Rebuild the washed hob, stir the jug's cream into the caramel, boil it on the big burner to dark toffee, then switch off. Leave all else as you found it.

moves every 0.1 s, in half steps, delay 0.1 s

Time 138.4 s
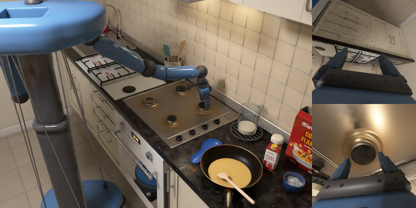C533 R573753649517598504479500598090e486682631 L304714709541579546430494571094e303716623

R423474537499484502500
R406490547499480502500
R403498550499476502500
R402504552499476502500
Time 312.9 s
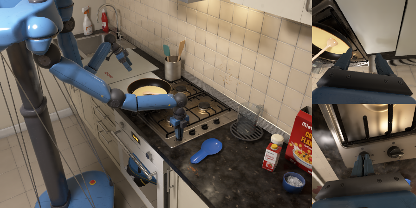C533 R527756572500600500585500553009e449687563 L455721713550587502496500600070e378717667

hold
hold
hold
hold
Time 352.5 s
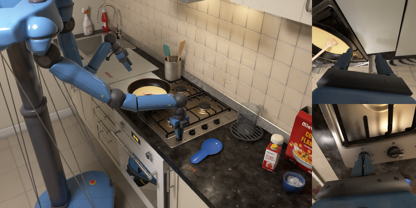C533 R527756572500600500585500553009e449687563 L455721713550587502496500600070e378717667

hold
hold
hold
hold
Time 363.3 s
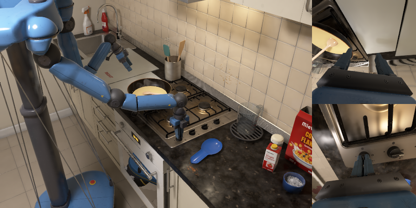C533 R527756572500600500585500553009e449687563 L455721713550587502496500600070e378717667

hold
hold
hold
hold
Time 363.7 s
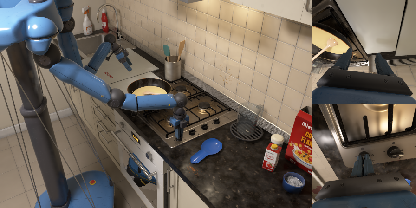C533 R527756572500600500585500553009e449687563 L455721713550587502496500600070e378717667

hold
hold
hold
hold
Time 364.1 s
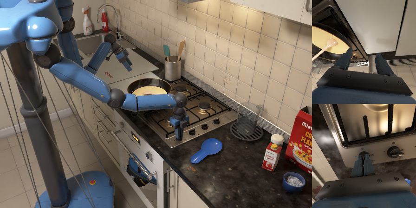C533 R527756572500600500585500553009e449687563 L455721713550587502496500600070e378717667

hold
hold
hold
hold
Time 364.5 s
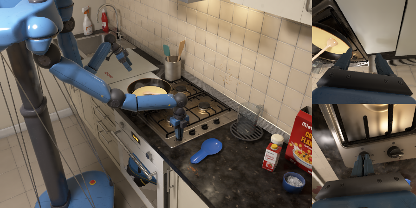C533 R527756572500600500585500553009e449687563 L455721713550587502496500600070e378717667

hold
hold
hold
hold
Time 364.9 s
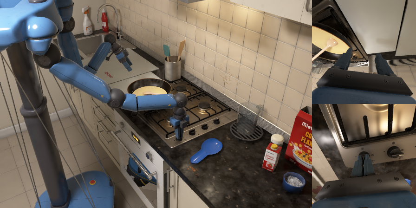C533 R527756572500600500585500553009e449687563 L455721713550587502496500600070e378717667

hold
hold
hold
hold
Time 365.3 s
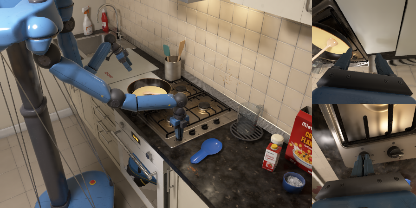C533 R527756572500600500585500553009e449687563 L455721713550587502496500600070e378717667

hold
hold
hold
hold
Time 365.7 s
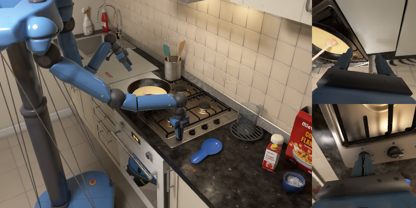C533 R527756572500600500585500553009e449687563 L455721713550587502496500600070e378717667

hold
hold
hold
hold
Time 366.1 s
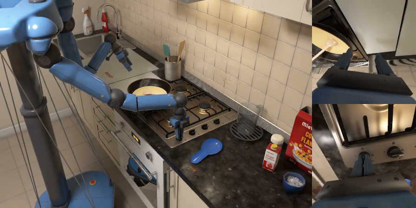C533 R527756572500600500585500553009e449687563 L455721713550587502496500600070e378717667

hold
hold
hold
hold
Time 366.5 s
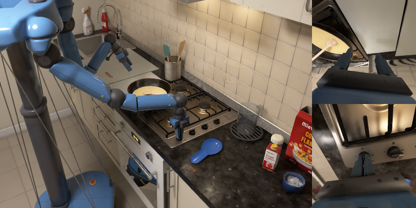C533 R527756572500600500585500553009e449687563 L455721713550587502496500600070e378717667

hold
hold
hold
hold
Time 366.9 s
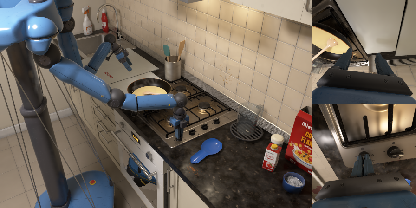C533 R527756572500600500585500553009e449687563 L455721713550587502496500600070e378717667

hold
hold
hold
hold
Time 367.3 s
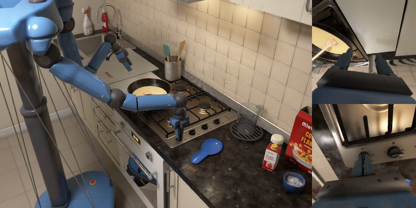C533 R527756572500600500585500553009e449687563 L455721713550587502496500600070e378717667

hold
hold
hold
hold
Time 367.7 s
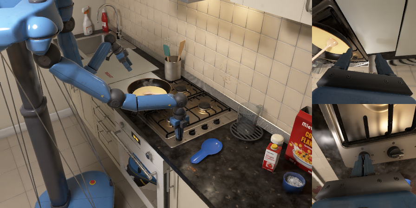C533 R527756572500600500585500553009e449687563 L455721713550587502496500600070e378717667

hold
hold
hold
hold
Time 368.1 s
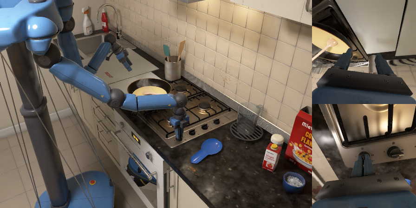C533 R527756572500600500585500553009e449687563 L455721713550587502496500600070e378717667

hold
hold
hold
hold
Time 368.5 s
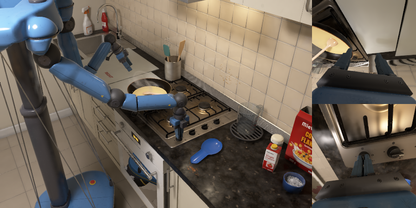C533 R527756572500600500585500553009e449687563 L455721713550587502496500600070e378717667

hold
hold
hold
hold
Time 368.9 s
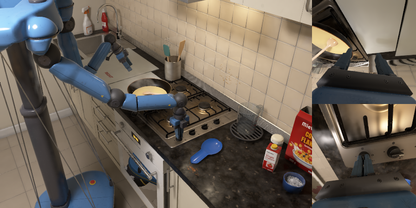C533 R527756572500600500585500553009e449687563 L455721713550587502496500600070e378717667

hold
hold
hold
hold
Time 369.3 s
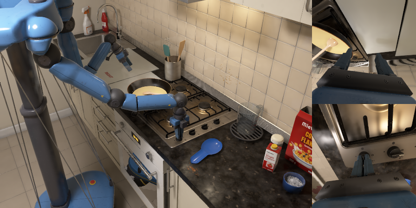C533 R527756572500600500585500553009e449687563 L455721713550587502496500600070e378717667

hold
hold
hold
hold
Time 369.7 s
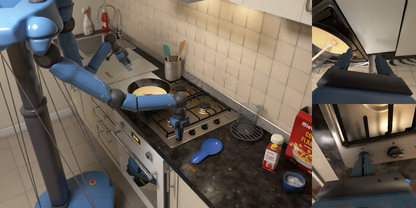C533 R527756572500600500585500553009e449687563 L455721713550587502496500600070e378717667

hold
hold
hold
hold
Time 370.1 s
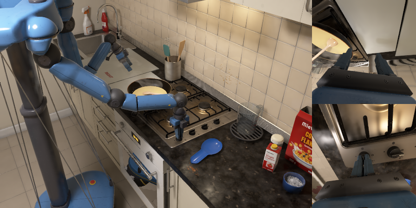C533 R527756572500600500585500553009e449687563 L455721713550587502496500600070e378717667

hold
hold
hold
hold
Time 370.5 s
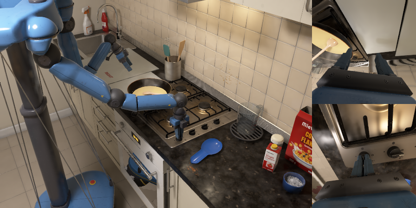C533 R527756572500600500585500553009e449687563 L455721713550587502496500600070e378717667

hold
hold
hold
hold
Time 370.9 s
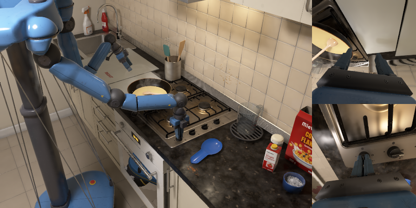C533 R527756572500600500585500553009e449687563 L455721713550587502496500600070e378717667

hold
hold
hold
hold
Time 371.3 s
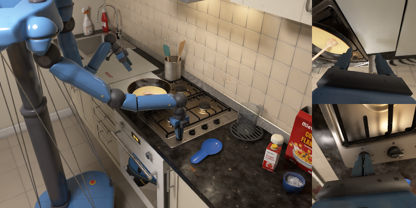C533 R527756572500600500585500553009e449687563 L455721713550587502496500600070e378717667

hold
hold
hold
hold
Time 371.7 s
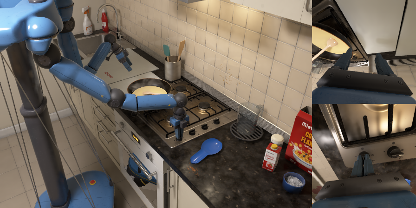C533 R527756572500600500585500553009e449687563 L455721713550587502496500600070e378717667

hold
hold
hold
hold
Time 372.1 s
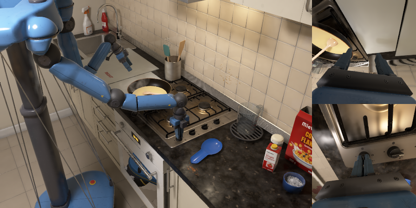C533 R527756572500600500585500553009e449687563 L455721713550587502496500600070e378717667

hold
hold
hold
hold
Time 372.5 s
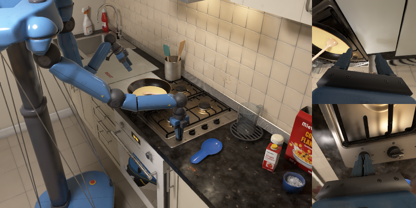C533 R527756572500600500585500553009e449687563 L455721713550587502496500600070e378717667

hold
hold
hold
hold
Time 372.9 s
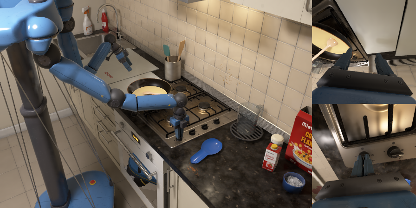C533 R527756572500600500585500553009e449687563 L455721713550587502496500600070e378717667

hold
hold
hold
hold
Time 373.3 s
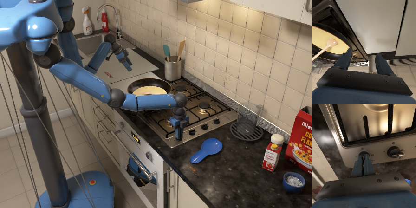C533 R527756572500600500585500553009e449687563 L455721713550587502496500600070e378717667

hold
hold
hold
hold
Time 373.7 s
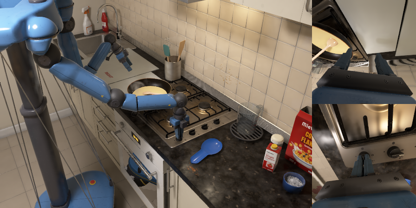C533 R527756572500600500585500553009e449687563 L455721713550587502496500600070e378717667

hold
hold
hold
hold
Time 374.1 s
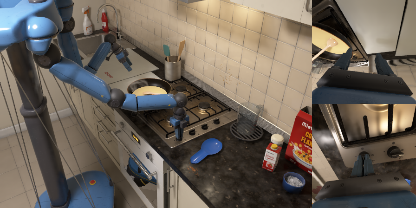C533 R527756572500600500585500553009e449687563 L455721713550587502496500600070e378717667

hold
hold
hold
hold
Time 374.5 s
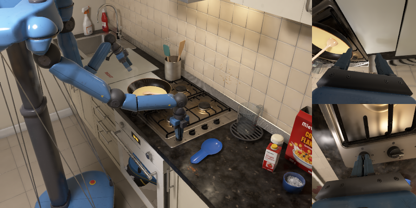C533 R527756572500600500585500553009e449687563 L455721713550587502496500600070e378717667

hold
hold
hold
hold
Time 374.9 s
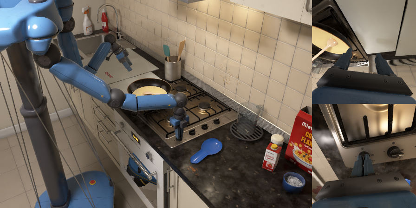C533 R527756572500600500585500553009e449687563 L455721713550587502496500600070e378717667

hold
hold
hold
hold
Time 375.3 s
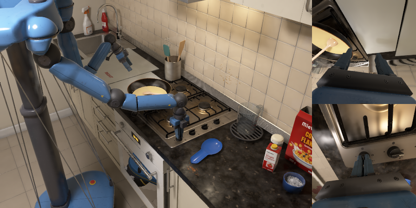C533 R527756572500600500585500553009e449687563 L455721713550587502496500600070e378717667

hold
hold
hold
hold
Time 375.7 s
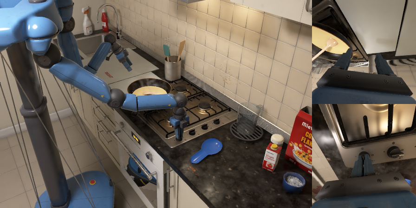C533 R527756572500600500585500553009e449687563 L455721713550587502496500600070e378717667

hold
hold
hold
hold
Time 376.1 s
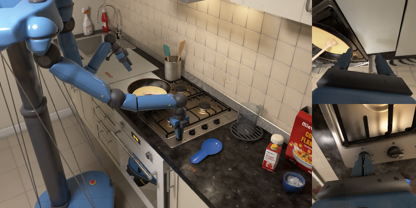C533 R527756572500600500585500553009e449687563 L455721713550587502496500600070e378717667

hold
hold
hold
hold
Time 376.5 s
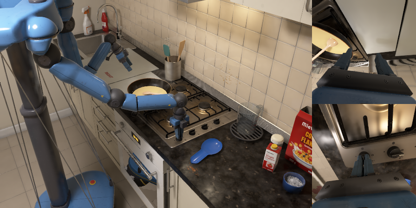C533 R527756572500600500585500553009e449687563 L455721713550587502496500600070e378717667

hold
hold
hold
hold
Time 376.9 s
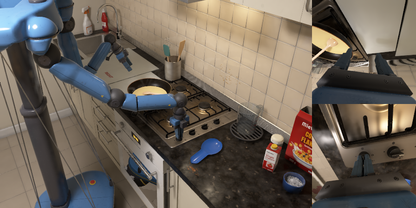C533 R527756572500600500585500553009e449687563 L455721713550587502496500600070e378717667

hold
hold
hold
hold
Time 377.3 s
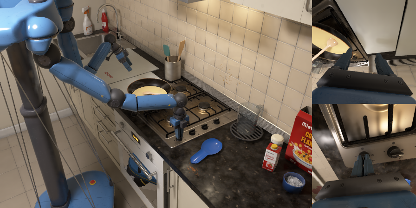C533 R527756572500600500585500553009e449687563 L455721713550587502496500600070e378717667

hold
hold
hold
hold
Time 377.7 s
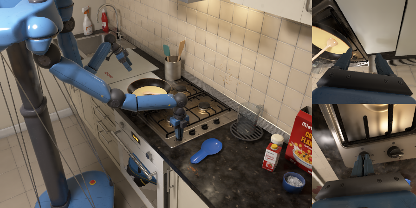C533 R527756572500600500585500553009e449687563 L455721713550587502496500600070e378717667

hold
hold
hold
hold
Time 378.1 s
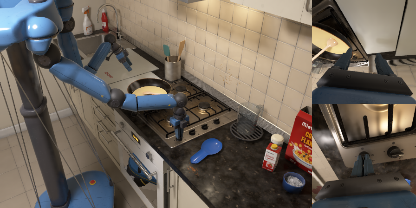C533 R527756572500600500585500553009e449687563 L455721713550587502496500600070e378717667

hold
hold
hold
hold
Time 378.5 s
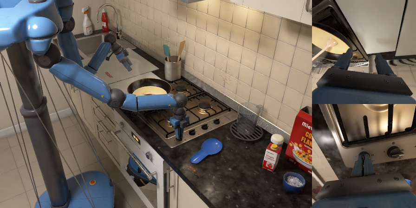C533 R527756572500600500585500553009e449687563 L455721713550587502496500600070e378717667

hold
hold
hold
hold
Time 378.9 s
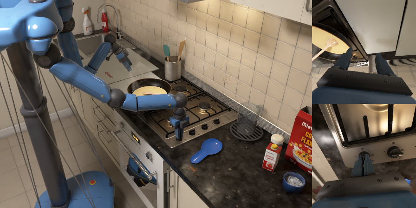C533 R527756572500600500585500553009e449687563 L455721713550587502496500600070e378717667

hold
hold
hold
hold
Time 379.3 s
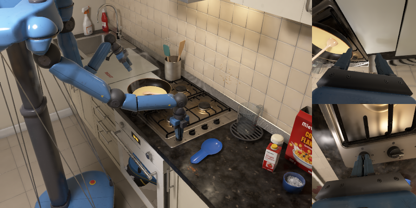C533 R527756572500600500585500553009e449687563 L455721713550587502496500600070e378717667

hold
hold
hold
hold
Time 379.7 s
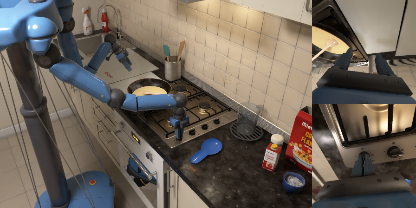C533 R527756572500600500585500553009e449687563 L455721713550587502496500600070e378717667

hold
hold
hold
hold
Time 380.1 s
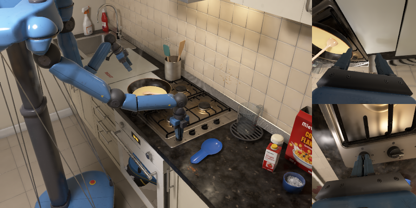C533 R527756572500600500585500553009e449687563 L455721713550587502496500600070e378717667

hold
hold
hold
hold
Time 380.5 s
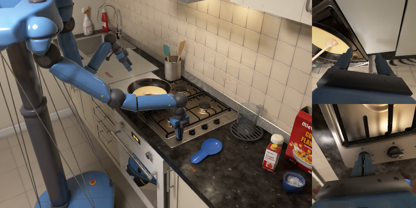C533 R527756572500600500585500553009e449687563 L455721713550587502496500600070e378717667

hold
hold
hold
hold
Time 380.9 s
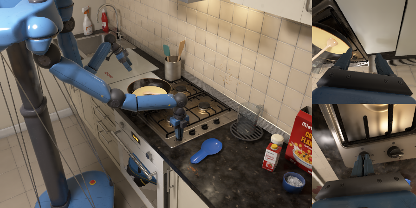C533 R527756572500600500585500553009e449687563 L455721713550587502496500600070e378717667

hold
hold
hold
hold
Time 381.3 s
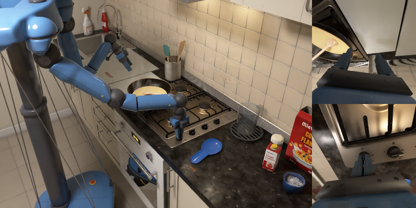C533 R527756572500600500585500553009e449687563 L455721713550587502496500600070e378717667

hold
hold
hold
hold
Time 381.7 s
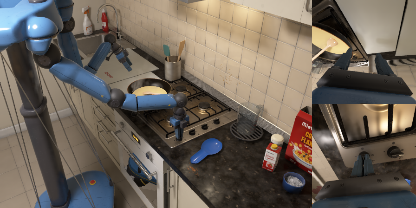C533 R527756572500600500585500553009e449687563 L455721713550587502496500600070e378717667

hold
hold
hold
hold
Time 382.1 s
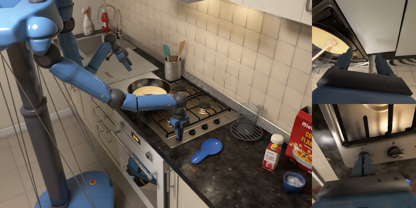C533 R527756572500600500585500553009e449687563 L455721713550587502496500600070e378717667

hold
hold
hold
hold
